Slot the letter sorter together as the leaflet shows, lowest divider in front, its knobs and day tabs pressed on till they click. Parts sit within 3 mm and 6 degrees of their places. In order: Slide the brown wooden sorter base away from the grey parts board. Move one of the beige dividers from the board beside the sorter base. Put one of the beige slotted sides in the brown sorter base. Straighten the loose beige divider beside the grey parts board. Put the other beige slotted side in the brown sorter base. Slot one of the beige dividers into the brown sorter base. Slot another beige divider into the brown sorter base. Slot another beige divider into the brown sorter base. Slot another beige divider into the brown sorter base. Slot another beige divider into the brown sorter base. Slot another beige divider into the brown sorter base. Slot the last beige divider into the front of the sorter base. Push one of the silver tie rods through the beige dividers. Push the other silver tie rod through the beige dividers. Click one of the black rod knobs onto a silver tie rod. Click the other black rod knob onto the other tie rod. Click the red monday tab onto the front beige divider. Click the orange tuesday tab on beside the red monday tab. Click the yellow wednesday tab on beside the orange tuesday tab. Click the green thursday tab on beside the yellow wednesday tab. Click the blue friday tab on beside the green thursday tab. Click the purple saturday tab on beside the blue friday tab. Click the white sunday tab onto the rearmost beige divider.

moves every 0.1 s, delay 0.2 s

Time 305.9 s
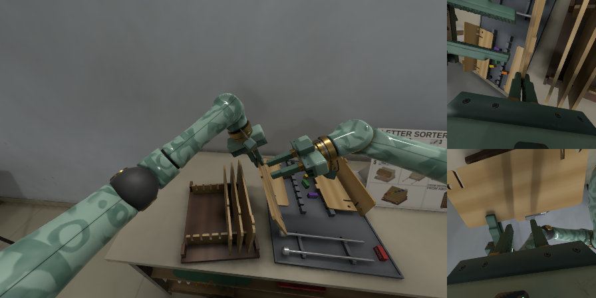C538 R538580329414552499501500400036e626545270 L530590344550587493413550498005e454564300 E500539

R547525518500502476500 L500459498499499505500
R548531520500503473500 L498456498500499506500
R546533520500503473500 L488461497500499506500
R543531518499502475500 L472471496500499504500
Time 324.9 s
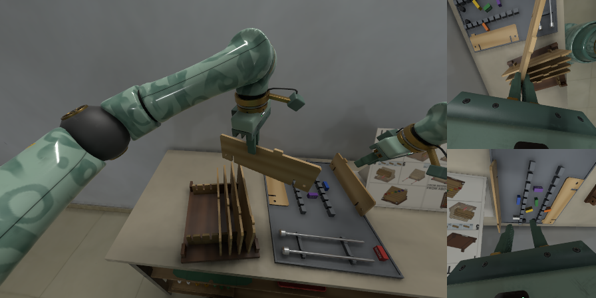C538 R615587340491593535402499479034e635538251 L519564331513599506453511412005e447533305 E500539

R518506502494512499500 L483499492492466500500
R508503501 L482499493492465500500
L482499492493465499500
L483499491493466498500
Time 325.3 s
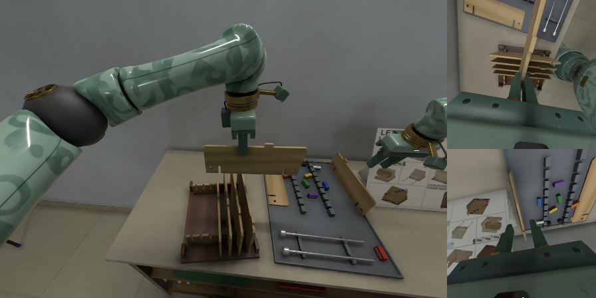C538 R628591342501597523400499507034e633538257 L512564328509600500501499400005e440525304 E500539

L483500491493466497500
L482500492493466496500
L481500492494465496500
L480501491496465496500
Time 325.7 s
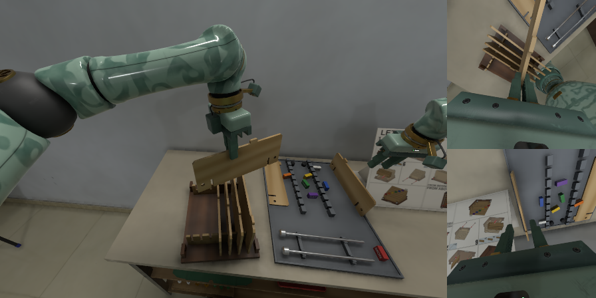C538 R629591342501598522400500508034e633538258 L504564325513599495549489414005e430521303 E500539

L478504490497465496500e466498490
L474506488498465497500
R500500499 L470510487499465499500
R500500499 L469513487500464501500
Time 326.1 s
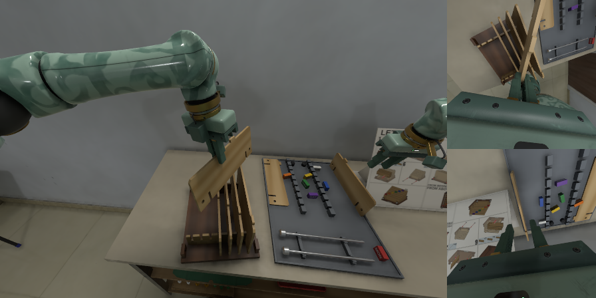C538 R629592342501598522400500508034e633538258 L496565322521598498584481449005e417518299 E500539

L473518488500466502500
L487528492500478506500
L501538496500490510500
L510541499499498511500
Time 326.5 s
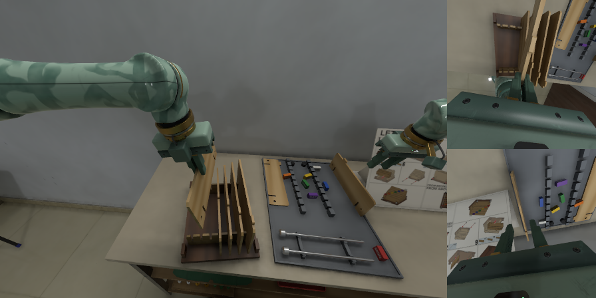C538 R629592342501598522400500508034e633539258 L484571317520598509598481497005e404516293 E500539

L511538499500500509500
L508531499500500506500
L506525498500500504500
L506519499500500503500
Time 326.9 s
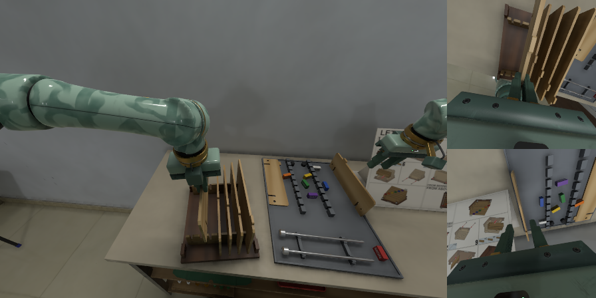C538 R629592342501598522400500508034e632538258 L486587316505599509600495506005e414518298 E500539

L505515499501500503500
L503507499
hold
hold
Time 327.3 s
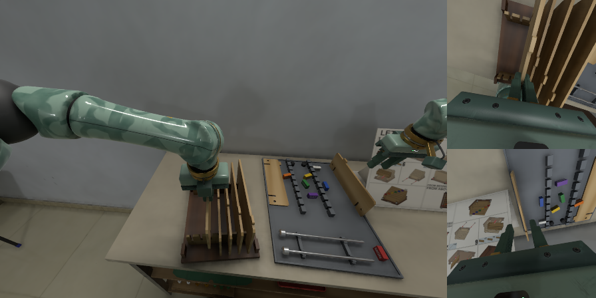C538 R629592342501598522400500508034e633538258 L489596316499600509600500506005e420522301 E500539

L499499500
hold
hold
hold
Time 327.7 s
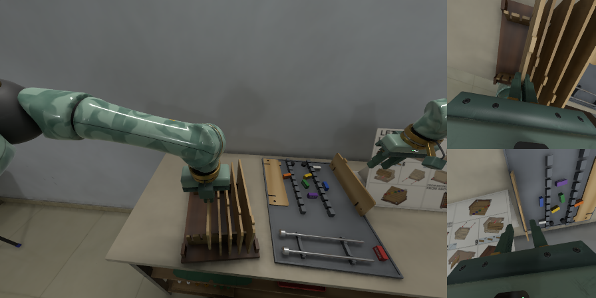C538 R629592342501598522400500508034e633538258 L489597316499600509600501506005e421522301 E500539

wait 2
L500501500499500500500
L500503501
L500505501
L500505501
L500505500
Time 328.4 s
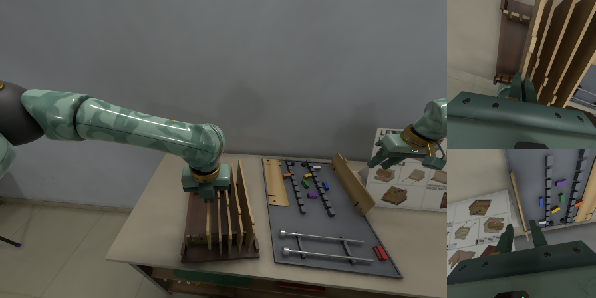C538 R629592342501598522400500508034e633538258 L489598316499600508600501506005e421523302 E500539

L500505500
L500505499
L500505499
L500505499
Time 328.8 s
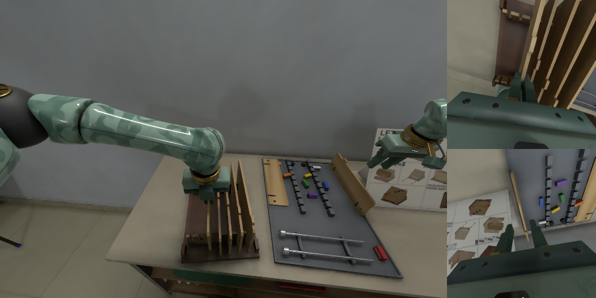C538 R629592342501598522400500508034e633538258 L489601317499600508600501506005e421525302 E500539

L500505499
L500505500
L500505500
L500505499
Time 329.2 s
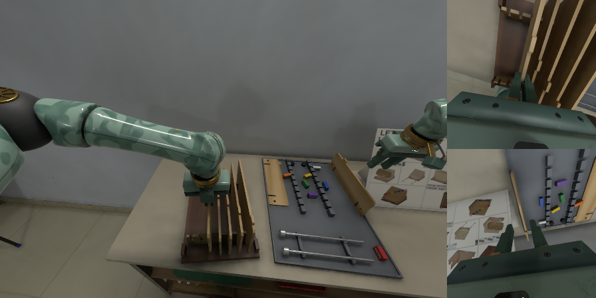C538 R629592342501598522400500508034e633538258 L489603316499600508600501506005e422526302 E500539

L500505499
L500505499
L500505500
L500505500
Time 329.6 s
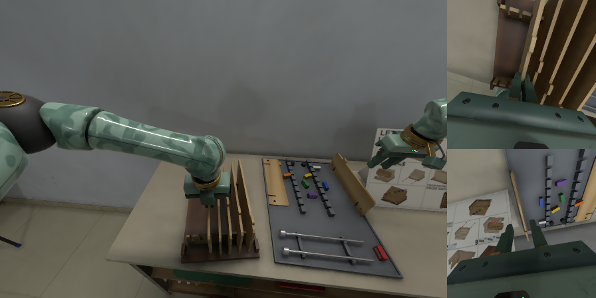C538 R629592342501598522400500508034e633538258 L489606317499600508600501506005e422528303 E500539

L500505499
L500505499
L500505499
L500505500499500499500
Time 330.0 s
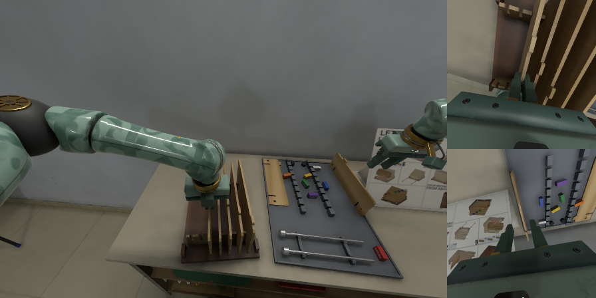C538 R629592342501598522400500508034e633538258 L489608317499600509600501506005e422529303 E500539

L500505499
L500505499
L500505499
L500505499
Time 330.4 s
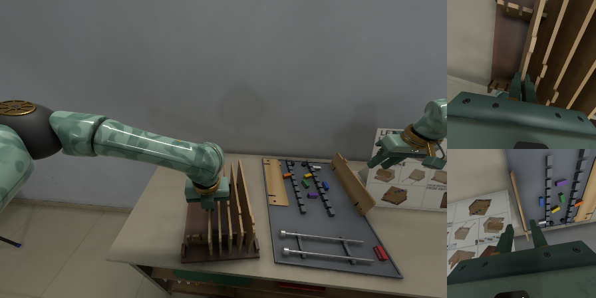C538 R629592342501598522400500508034e633538258 L489610317500600508600500506005e422531303 E500539

L500505499
L500505499
L500505499
hold
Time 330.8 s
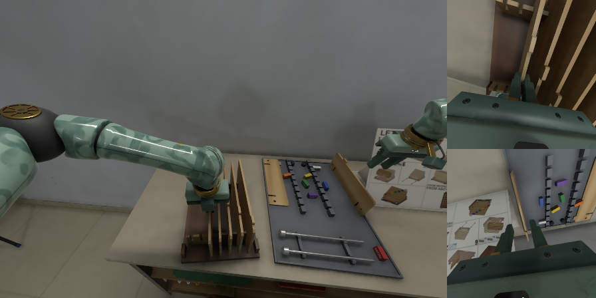C538 R629592342501598522400500508034e633538258 L489613317499600508600500506005e422533303 E500539

hold
hold
L500500499500500500510
L500500499500500500509
hold
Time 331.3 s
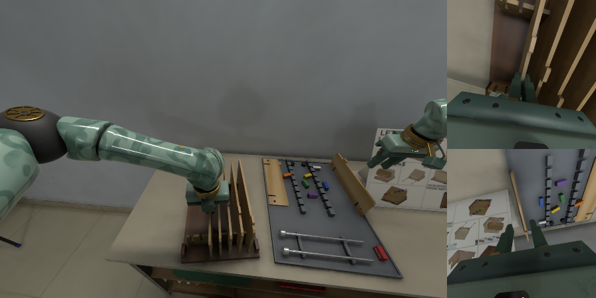C538 R629592342501598522400500508034e633538258 L489614317499600508600500506005e422534304 E500539

hold
R500500497500501500500 L500496500
R502502492500502500500 L500491500
R505505483500503500500 L498480500
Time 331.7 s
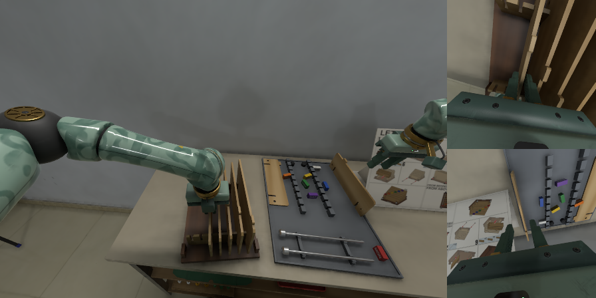C538 R629592342501598522400500508034e633538258 L489614316499600508600500506014e422534304 E500539

R507509474500505500500 L495468501e492482496
R507509472500505500500 L483461503501500500500
R505507478499504500500 L466463507503500500500
R503503487 L452469512505500500500
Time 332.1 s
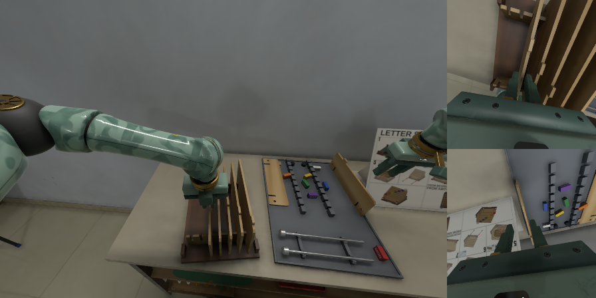C538 R631595335503598522401500514034e635539252 L488604317500600508600500506014e421529303 E500539

L445477514505500500500
R500500499500500500500 L442483514505500501500
L441485514505500501500
L441485514505500501500
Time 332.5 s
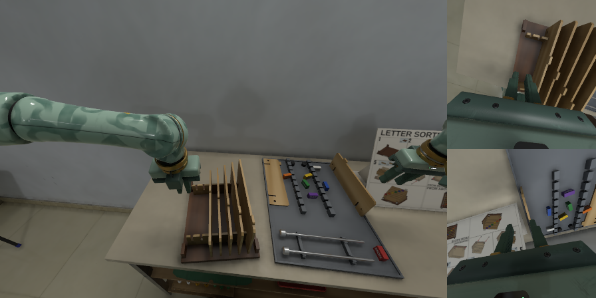C538 R633596330503598521401500516034e637540246 L468592321500599515600499506014e403522294 E500539

L441486514505500500500
L441486514506500500500
L440485514506500501500
L441485514505499501500
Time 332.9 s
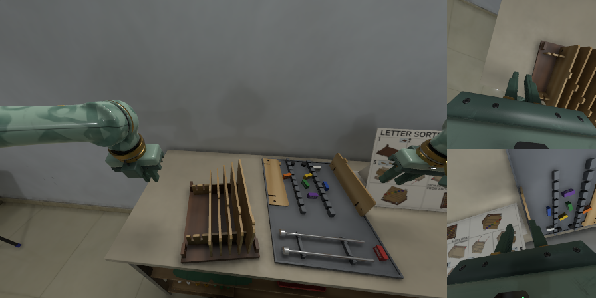C538 R633596330503598521401500516034e637540246 L444586327501598522600498506014e384523280 E500539

L442486514505499501500
L446487513505500501500
L451488511505500501500
L462490509504500500500
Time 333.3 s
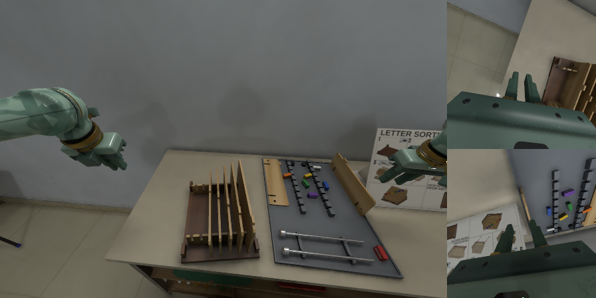C538 R633596330503598521401500516034e637540246 L420580333500596529600498506014e372528265 E500539

L475493506
L486496503501500501500
hold
hold
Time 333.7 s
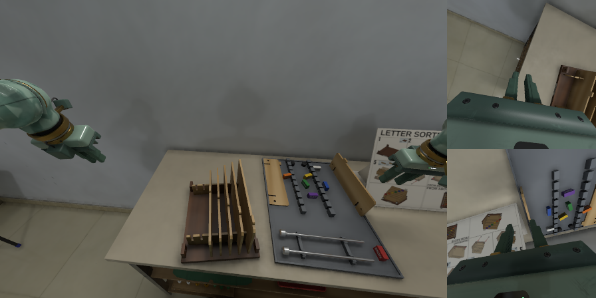C538 R633596330503598521401500516034e637540247 L406577336501594533600497505014e368531256 E500539

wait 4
L500500500
hold
hold
hold
B501497505
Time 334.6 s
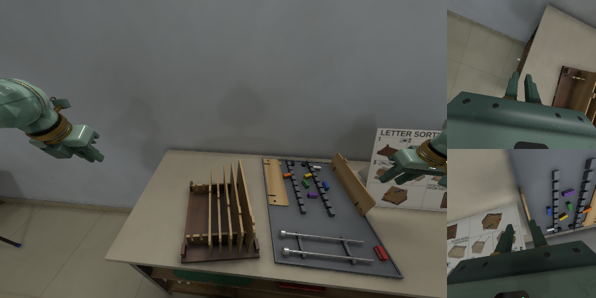C538 R633596330503598521401500516034e637540247 L405577336500594534600498505014e367531256 E500539

B503490519
L501499500 B506481537
B509473552
B510469558
B510471555
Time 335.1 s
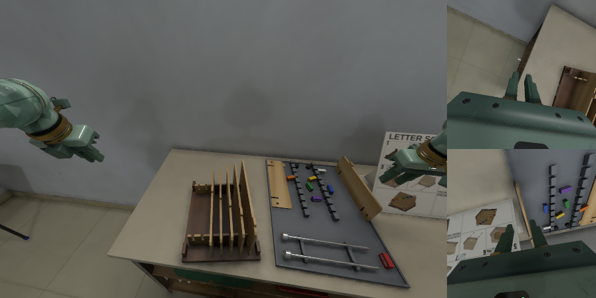C538 R633596330503598521401500516034e637540247 L405577336500594534600498506014e368531256 E500539

B508477544
B504488524
hold
hold
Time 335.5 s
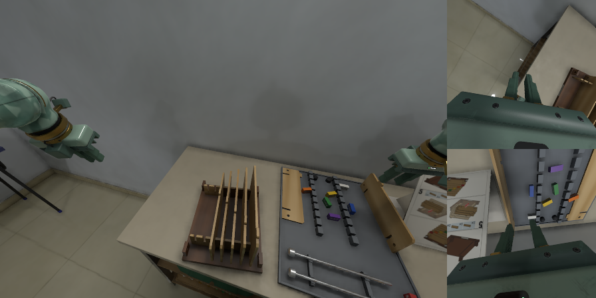C538 R632596330503598521401500516034e636540247 L405577336500594534600498506014e367531256 E500539

hold
hold
hold
hold
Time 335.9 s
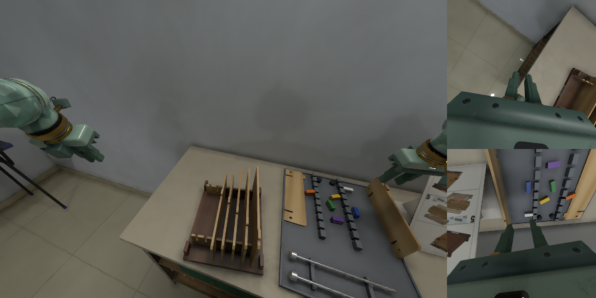C538 R633596330503598521401500516034e637540247 L405577336500594534600498505014e368531256 E500539

R500499498
R501502494500501500500
R503505487500502500500
R505509474500504500500
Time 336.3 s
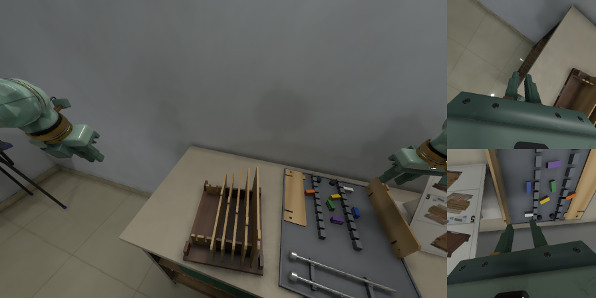C538 R633596330503598521401500516034e637540246 L405577336500594534600498505014e368531256 E500539

R507512463500506500500
R508514457500508500500
R508514459500507500500
R506511469500505501500
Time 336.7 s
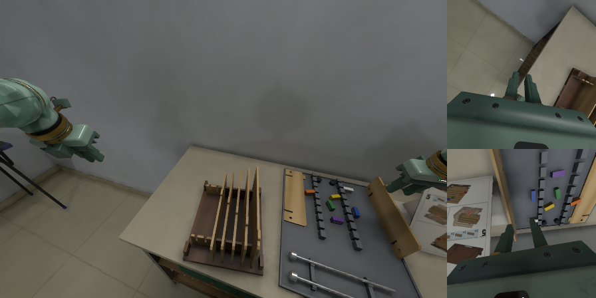C538 R634599320505598521402500521034e638540237 L405577336500594534600498505014e368531256 E500539

R503507480500503501500
R501503491
R501501497
hold
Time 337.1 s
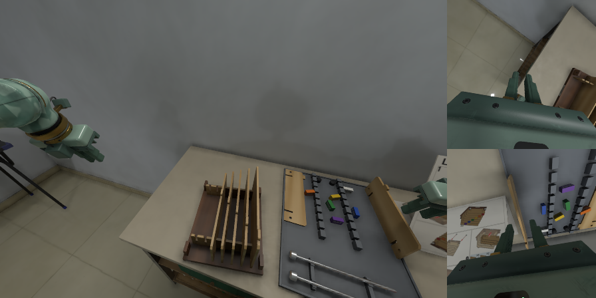C538 R637604307506598521404500529034e639540225 L405577336500594534600498505014e368531256 E500539

hold
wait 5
R499499500
hold
hold
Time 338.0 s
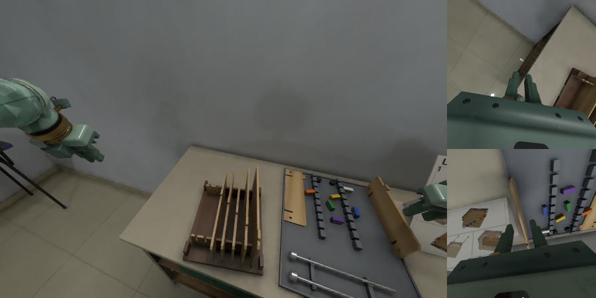C538 R637604306506598521404500529034e639540224 L405577336500594534600498505014e368531256 E500539

hold
R501505500500501500500
R501511500
R501518500499501499500
R501521500
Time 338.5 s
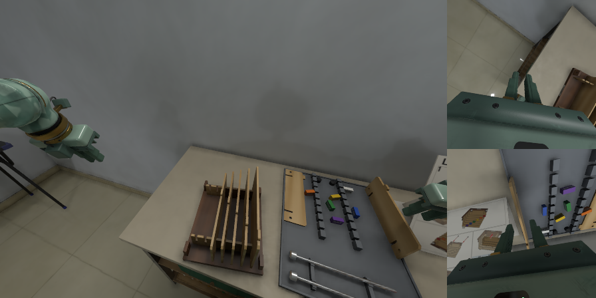C538 R637605307506598521404500530034e639540224 L405577336500594534600498505014e368531256 E500539

R501521500
R500520499
R500516499
R500512499
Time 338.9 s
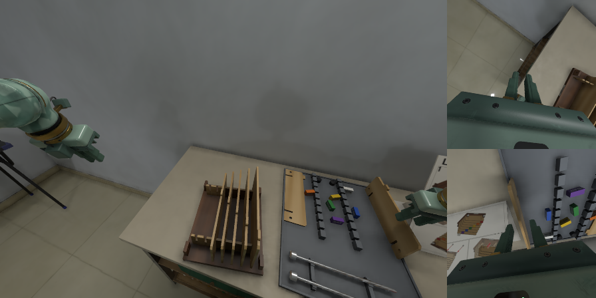C538 R638613307507598520405501530034e639540226 L405577336500594534600498505014e368531256 E500539

R500507500
hold
hold
R500499499500500500466
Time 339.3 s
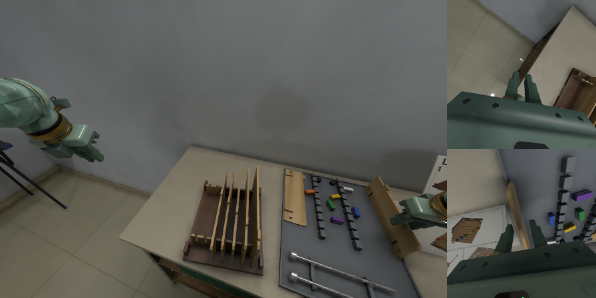C538 R638619307507598520405501530034e639541228 L405577336500594534600498505014e368531256 E500539

hold
hold
hold
hold
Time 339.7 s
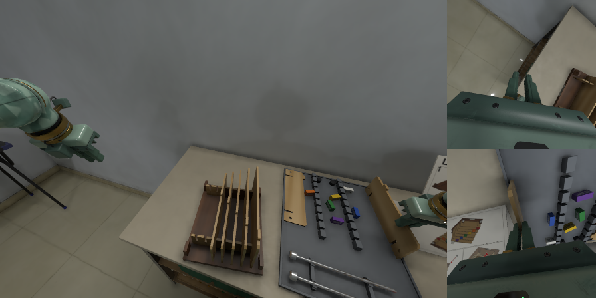C538 R638619307507598520405501530005e639541228 L405577336500594534600498506014e368531256 E500539

hold
R500493500
R498485500
R490475500
R480467499
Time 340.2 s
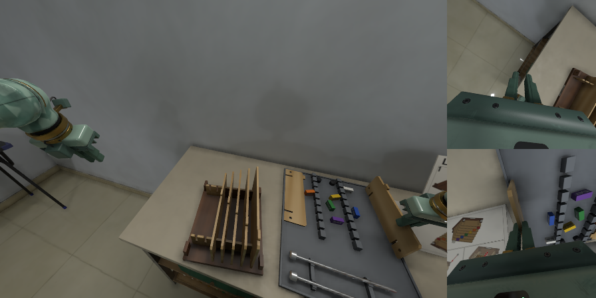C538 R637617307507598520405501530005e639541228 L405577336500594534600498505014e367531256 E500539

R468466499500499500500
R460469499
R455473500500498500500
R452474500
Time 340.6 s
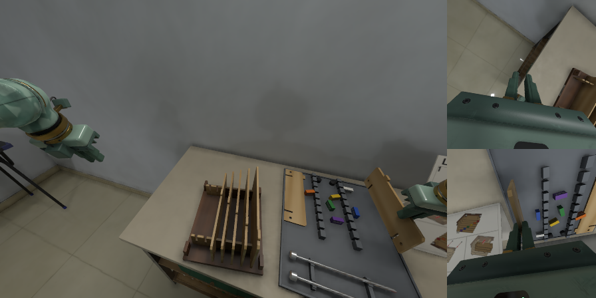C538 R628605307507598520405501530005e639540226 L405577336500594534600498506014e368531256 E500539

R452476500
R452476500500499501500
R451476499500498501500
R451476499500498500500
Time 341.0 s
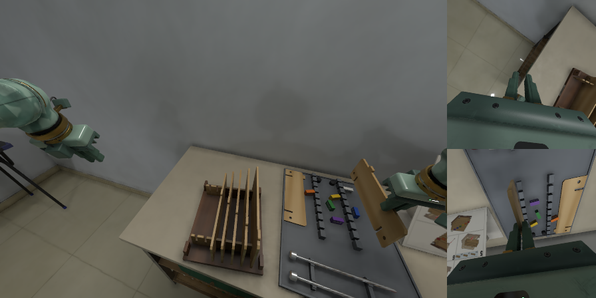C538 R608594307507598520404501529005e639539231 L405577336500594534600498506014e368531256 E500539

R451477500500498500500e494494538
R451478500e491490540
R451479500500498500500
R450481499
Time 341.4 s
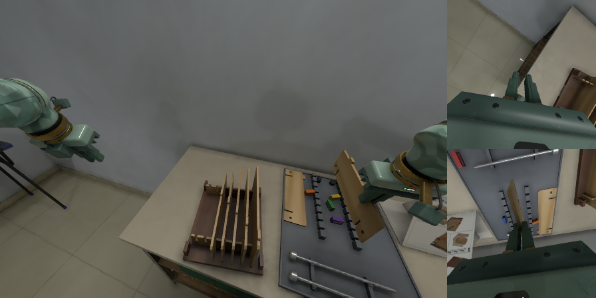C538 R588584307506598520403501526005e637539244 L405577336500594534600498506014e368531256 E500539

R450482500500498500500
R449483500
R449485500500498501500
R449486500
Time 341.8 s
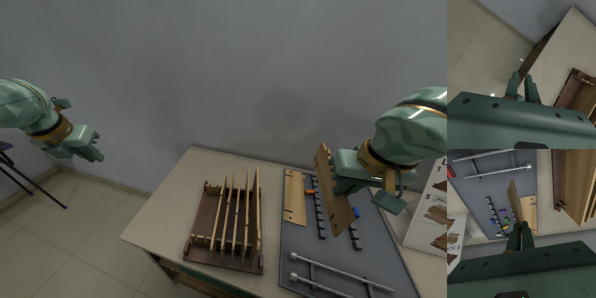C538 R567577307506598520403501524005e630534263 L405577336500594534600498506014e368531256 E500539

R449488500500498500500
R447489500500498500500
R447490499
R448491499500498501500
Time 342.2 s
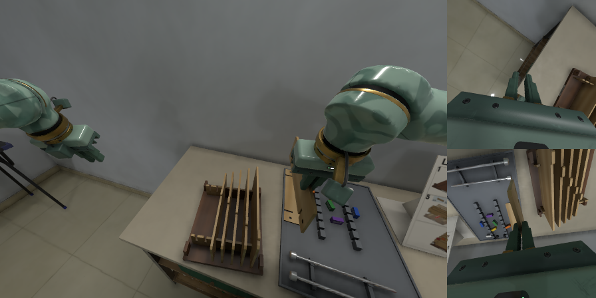C538 R546571307506598520402501522005e615530283 L405577336500594534600498506014e368531256 E500539

R447493500
R447494500
R447495500501498500500
R447496500
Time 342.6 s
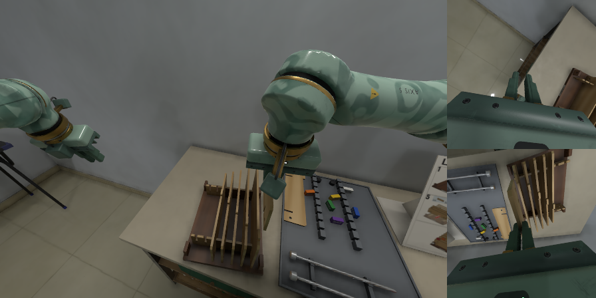C538 R523568307505598519402501520005e595526297 L405577336500594534600498506014e368531256 E500539

R448500500501498501500
R449505500
R456518500500498501500
R464532501
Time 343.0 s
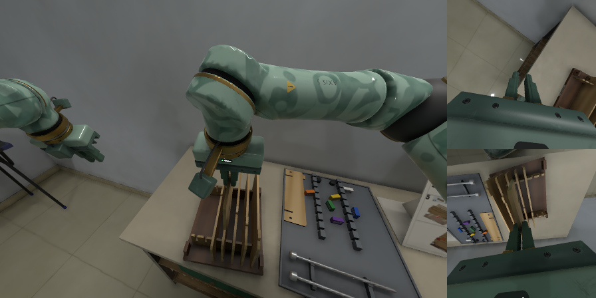C538 R501568307505598520402501518005e572523303 L405577336500594534600498506014e368531256 E500539

R477544501
R489549501
R497550501
R500546501
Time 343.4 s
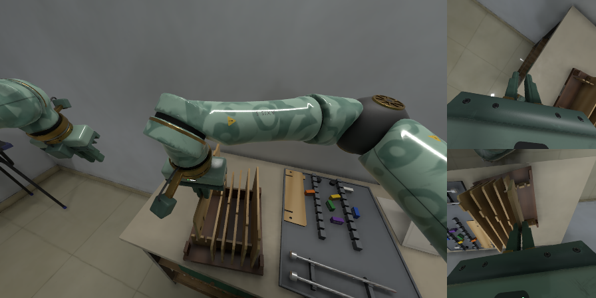C538 R488582307504598520401501516005e558530305 L405577336500594534600498506014e368531256 E500539

R501533500
R501521500
R501509500
hold
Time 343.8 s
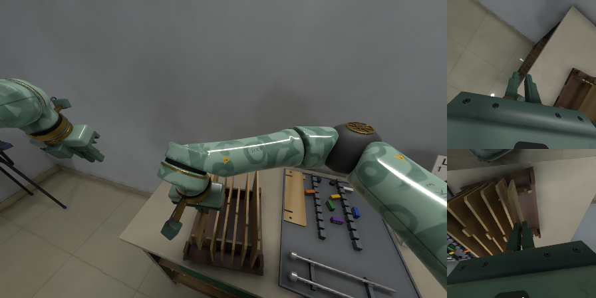C538 R487598307504598520401500516005e557542305 L405577336500594534600498505014e368531256 E500539

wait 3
R501500499501500500500
R502502499
R502504499
R501504499501500500500
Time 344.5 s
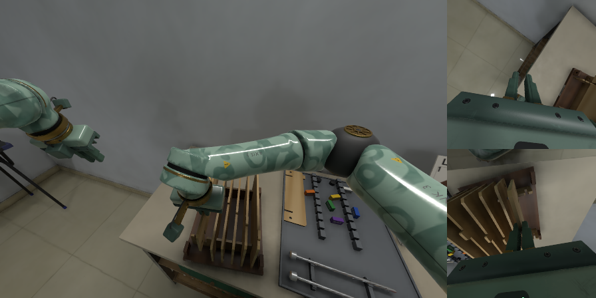C538 R488600307504598520401500516005e557544305 L405577336500594534600498506014e368531256 E500539

R501504499
R500505499
R500505500
R500505500
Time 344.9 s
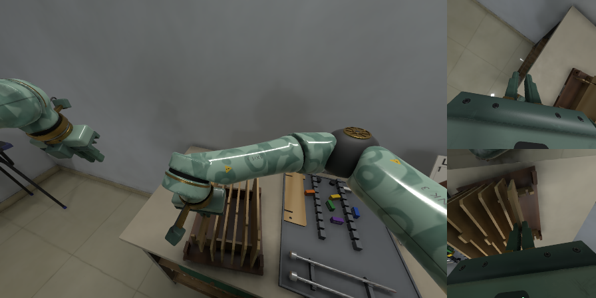C538 R488602307504598521401500516005e558545305 L405577336500594534600498506014e368531256 E500539

R501505499
R501505499
R500505499
R500505500
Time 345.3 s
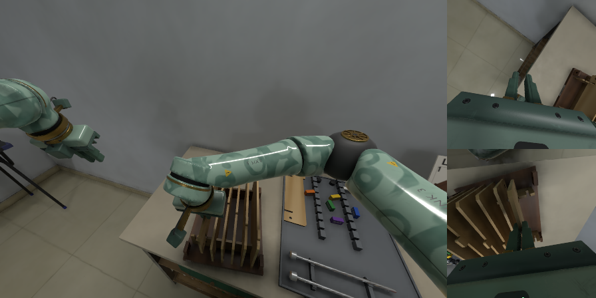C538 R488605307504598521401500516005e558546305 L405577336500594534600498506014e368531256 E500539

R500505500
R500505500
R500504500
R500504500
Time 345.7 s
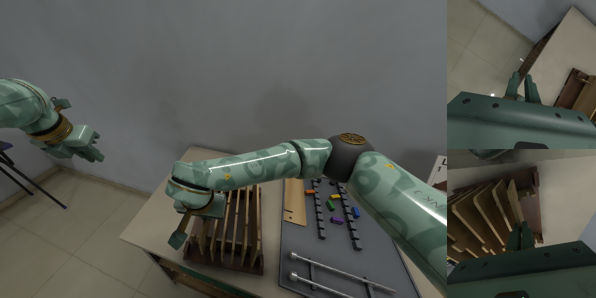C538 R488607307504598521401500516005e558548305 L405577336500594534600498505014e368531256 E500539

R500505499
R501505499e501498501
R501505499e500497501
R500505500e500499500
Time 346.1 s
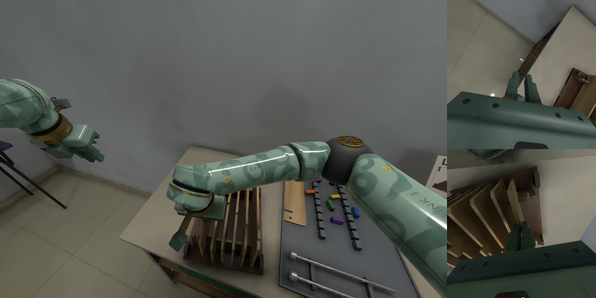C538 R488609307504598521401500516005e557549305 L405577336500594534600498505014e368531256 E500539

R500505500
R500505500
R500505500
R500505500
